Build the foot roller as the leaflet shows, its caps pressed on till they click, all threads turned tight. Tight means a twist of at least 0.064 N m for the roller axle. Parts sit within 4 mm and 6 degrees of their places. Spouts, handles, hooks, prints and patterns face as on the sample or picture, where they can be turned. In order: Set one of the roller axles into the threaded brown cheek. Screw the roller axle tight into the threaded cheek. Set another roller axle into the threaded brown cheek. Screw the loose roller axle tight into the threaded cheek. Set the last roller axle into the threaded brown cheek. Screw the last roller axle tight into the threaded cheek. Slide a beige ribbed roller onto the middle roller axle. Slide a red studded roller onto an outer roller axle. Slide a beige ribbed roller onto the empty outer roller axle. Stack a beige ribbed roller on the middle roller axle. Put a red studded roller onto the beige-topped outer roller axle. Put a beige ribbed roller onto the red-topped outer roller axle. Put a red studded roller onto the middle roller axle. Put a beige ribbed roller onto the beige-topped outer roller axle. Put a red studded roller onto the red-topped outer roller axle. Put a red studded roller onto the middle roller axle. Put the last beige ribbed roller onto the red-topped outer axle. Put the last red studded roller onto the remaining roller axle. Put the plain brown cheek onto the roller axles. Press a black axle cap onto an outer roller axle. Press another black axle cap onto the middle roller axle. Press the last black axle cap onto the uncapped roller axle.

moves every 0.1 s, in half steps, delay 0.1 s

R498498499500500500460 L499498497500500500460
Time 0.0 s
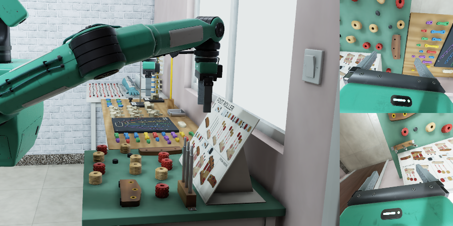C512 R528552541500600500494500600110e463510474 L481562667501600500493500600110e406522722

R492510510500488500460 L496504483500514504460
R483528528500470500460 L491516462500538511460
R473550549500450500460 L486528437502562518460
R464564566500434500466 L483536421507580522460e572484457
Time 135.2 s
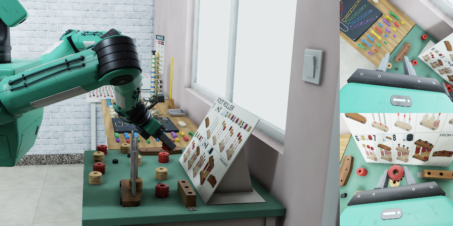C512 R505593590565570531543500410042e471516493 L469555671543582538567500425040e391516725

R480442413500468500500e439468374
R466450410500468500500e428472374
R457452411500466500500e418476379
R451454409500466500500
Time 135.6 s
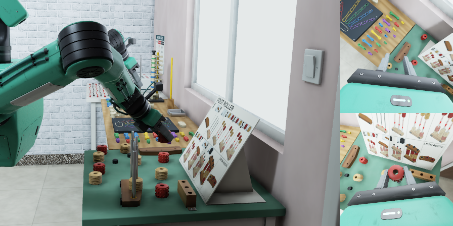C512 R502583574557569543560500420042e458509466 L469555671543582538567500425040e391516725

R451454409499466502500e405508380
R453456411499468502500e404522388
R456460419499470502500
R467470440500478500500
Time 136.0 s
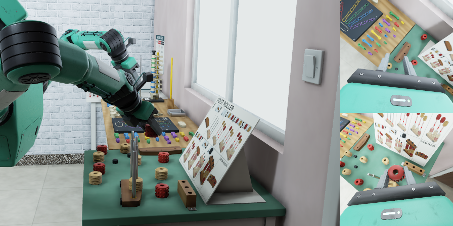C512 R491572554544569557579500439042e438509441 L469555670543582538567500425040e391516725

R479482464500486500500
R491492484497492501500
hold
R498500499
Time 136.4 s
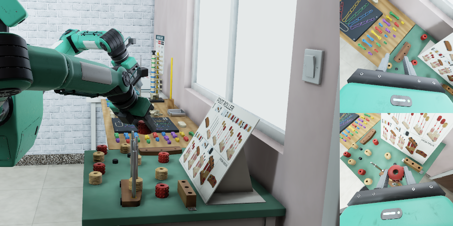C512 R487569547538569561585500447042e428514430 L469555670543582538567500425040e391516725

hold
hold
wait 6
R482504497
R467510492e489518485
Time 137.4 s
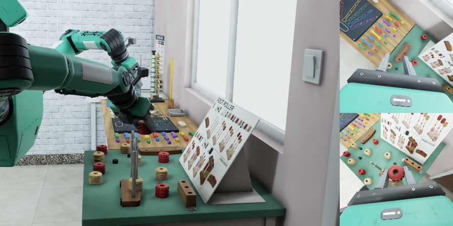C512 R487569547538570561585500447042e428514431 L469555670543582538567500425040e391516725

R461514489e489532479
R469516490e492530482
R481522495
R490530498
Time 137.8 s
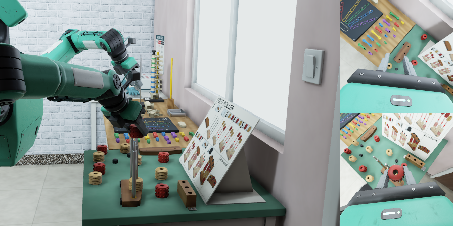C512 R481572545538570561584500447042e426519427 L469555670543582538567500425040e391516725

R496540500
R498552499e518530498
R498570499e524548499
R498582499e526548499
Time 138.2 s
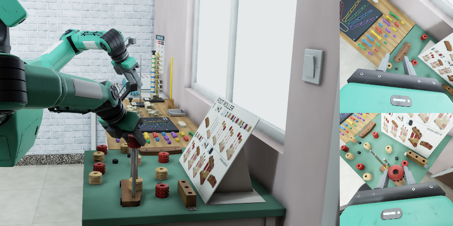C512 R480581545538570561585500447042e428523426 L469555670543582538567500425040e391516725

R498594499e528548504
R497598501e531552508
R499598502e530558505
R497592501e527558508
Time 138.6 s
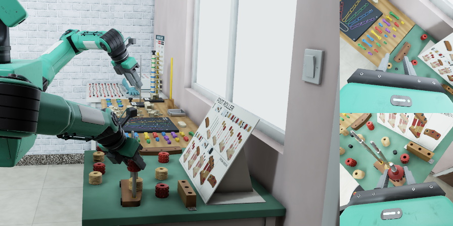C512 R480600545538570561585500447042e433534427 L469555670543582538567500425040e391516725

R498576499e519554507
R498554499e513538505
R498530499e507522503
R498512499e504510501
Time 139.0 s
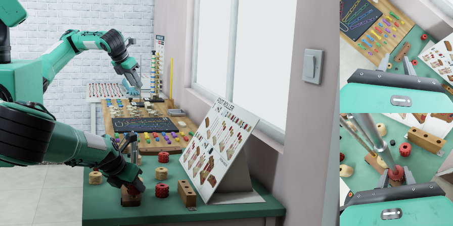C512 R480616545538570561585500447042e437545428 L469555670543582538567500425040e391516725

Re502502501
R500498500501500498510
R498498499501500498509
R498500499
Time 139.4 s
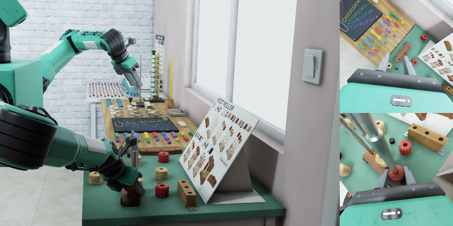C512 R480618545538570561585500447042e437546428 L469555670543582538567500425040e391516725

hold
hold
hold
R490482488 L507516477501510498528
R481466471e457492473 L516534453501522496500
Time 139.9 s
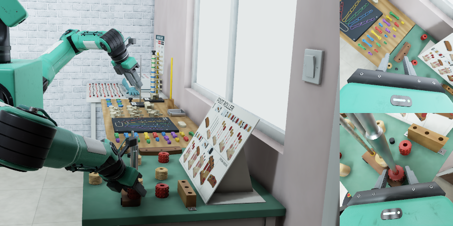C512 R480618545538570561585500447051e437546428 L469555670543582538567500425040e391516725

R475450452499500502500e430486458 L525550430503532497500
R475442437497500503500e413486454 L530560417504538495500
R479436426495500502500e398494453 L532566410503542493500
R481436420494500504500 L533568408503542493500
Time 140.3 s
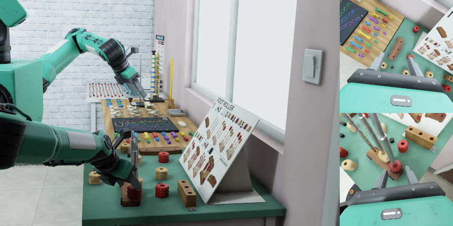C512 R476609536538570560584500446051e424544420 L474564658552580530550500413068e399514722

R484434419493500506500 L532566410500542494500
R484434419493500506500 L532566410500542494500e573504466
R484434419494500504500 L532568410500544494500e574508462
R485432417492500503500 L531568407501544492500e578516459
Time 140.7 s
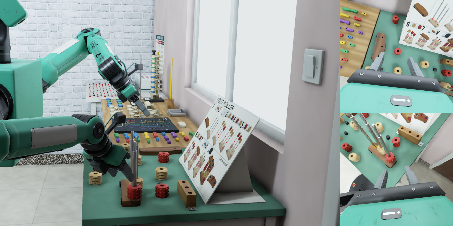C512 R473596519536574557584500446051e401547411 L482579639562577514523500403068e414514715

R485432415492498505500 L531568407499544491500e576528458
R485432415492498505500 L531568407498542493500
R486434418492500505500 L531568409498542493500
R486434418492502503500 L531566409497542492500
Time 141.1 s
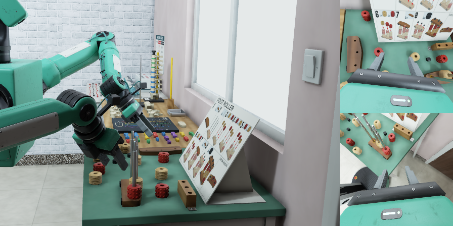C512 R470582502533578554585500447051e385554409 L488594619567574495492500400068e431518706

R486436420492502503500 L529564413497542492500
R488440425494500504500 L526558420497538492500
R491454445494500504500 L518544441498528495500
R494470466 L512528464499518497500
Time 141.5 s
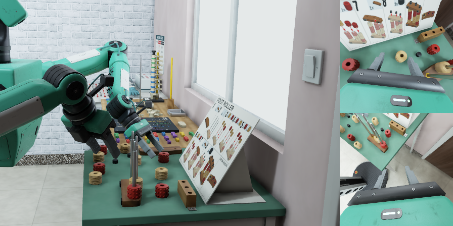C512 R467569485531581550585500447051e378559409 L495607601566571474464500407068e443528697

R497486486 L506510485
hold
hold
R499498502
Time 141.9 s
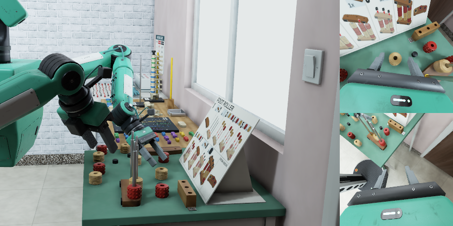C512 R466565481530582549585500447051e378559409 L496611596564570469456500410068e447530695

hold
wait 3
L498500506
R499496504
L498498506
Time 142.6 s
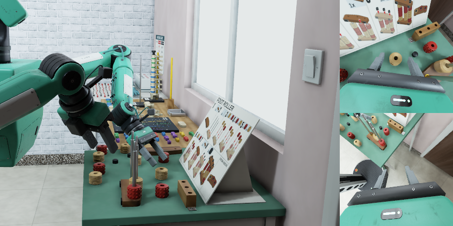C512 R466565481530582549585500447051e378559409 L496611596565570469456500410068e446531695

hold
hold
L503516497498502499500
L509534493
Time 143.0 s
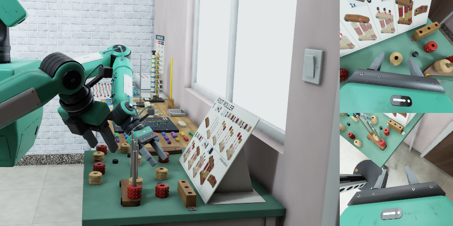C512 R467565481530582549585500447051e378559409 L497611596565570469456500410068e446531695

L512546492
L512544492
L508534495
L505520498
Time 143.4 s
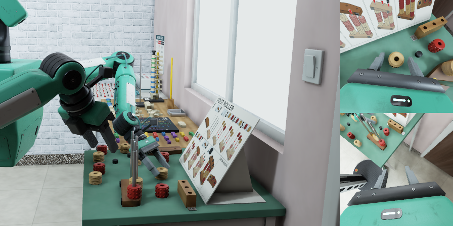C512 R467565481530582549585500447051e378559409 L499620594564569468456499410068e449537693

hold
hold
L497498501501500498460
L497498501501500498460
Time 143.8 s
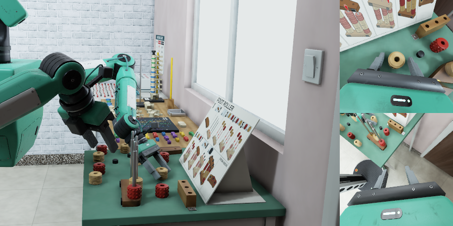C512 R467565481531582549585500447051e378559409 L500622594564569468456500410068e450540693

L497500501500500500460
L499498502500500500460
L499498502500500500490
L499498502500500500490
L497498501500500500490
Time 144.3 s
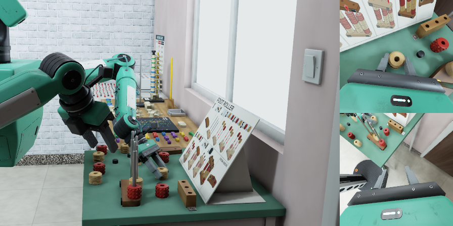C512 R467565481531582549585500447051e378559409 L500622594565569468456500410042e450540692

hold
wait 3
L496480500
L492458499498502499500
L486434491500506500500
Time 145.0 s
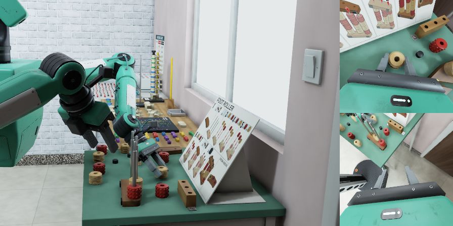C512 R467565481530582549585500447051e378559409 L500620594565569468456500410042e450539692

L481418482499508502500e487428495
L478408472499510502500e486418486
L476404467500512500500e482418485
L475404465500512500500e479420481
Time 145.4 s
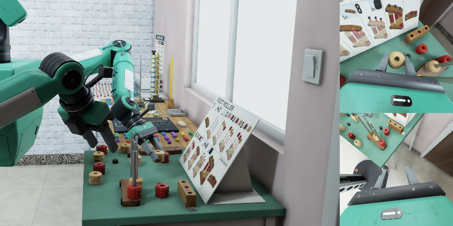C512 R467565481530582549585500447051e378558409 L496603589562570464450499413042e447525692

L476404463498514499500e475420482
L471406459498516499500e474424479
L468410456500516500500e475428475
L467414453500516500500e475432471
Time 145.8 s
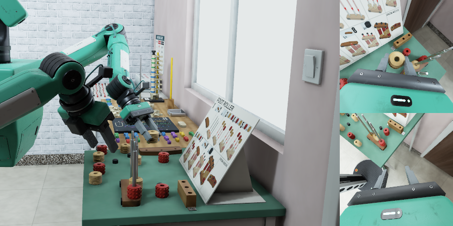C512 R467565481530582549585500447051e378559409 L490584581558569457441500419042e442509688

L468424454500516500500
L475442465500514500500
L484464481500508500500
L492484493498504499500
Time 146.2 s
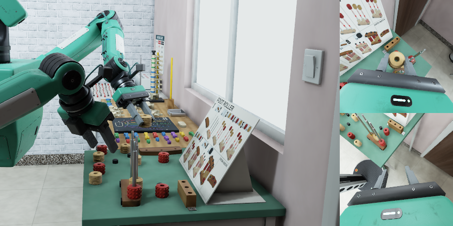C512 R466565481530582549585500447051e378559409 L485570572554570452433500425042e437496683

L496494499
hold
hold
hold
L480502501
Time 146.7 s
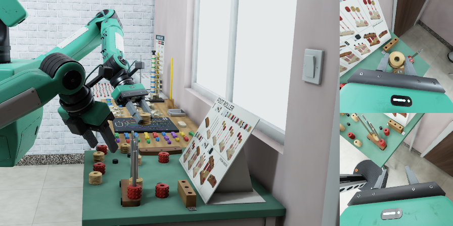C512 R467565481530582549585500447051e378558409 L484569572553569451433499426042e436495683

L461506500
L455512500
L460516500
L475522499
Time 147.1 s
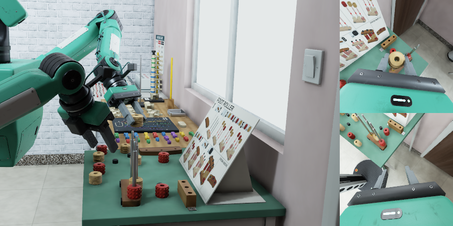C512 R466565481531582549585500447051e378559409 L477571571553569451433500426042e437495683

L489528500
L495540502
L497552503
L497568501
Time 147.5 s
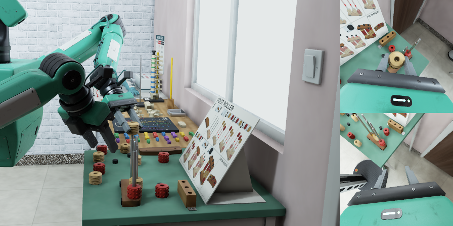C512 R467565481531582549585500447051e378558409 L475578571553569451433500426042e440500682

L499582502
L497594503
L497600503
L497600503
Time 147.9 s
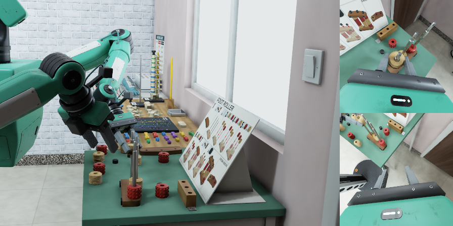C512 R467565481530582549585500447051e378558409 L475596571553569451433500426042e450514681

L497596501
L497578501
L497556503
L497532503
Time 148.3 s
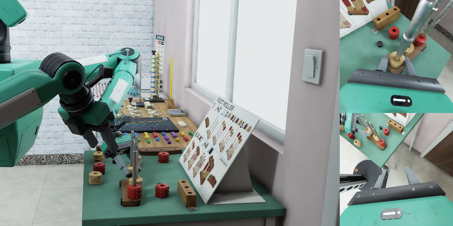C512 R467565481530582549585500447051e378559409 L475613571553569451433499426042e457533680

L497514501
hold
L497500501500500500510
L497498501500500500509
